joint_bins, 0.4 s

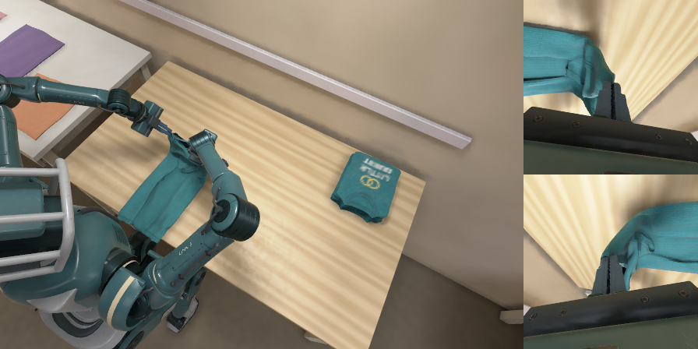R joints 130 27 -131 103 -65 39 147, 513 -66 952, 33 33 -88, -94 -1 -35, 2. L joints 125 36 -126 104 -70 44 144, 516 100 948, 32 -35 -88, 94 0 34, 3. Torso joints 298. Base. Camera 110 -490 1844, 42 20 -89, 49 -87 3

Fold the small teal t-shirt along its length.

163 137 118 170 103 109 163 0 160 146 118 172 107 114 157 11 127 128 128 128
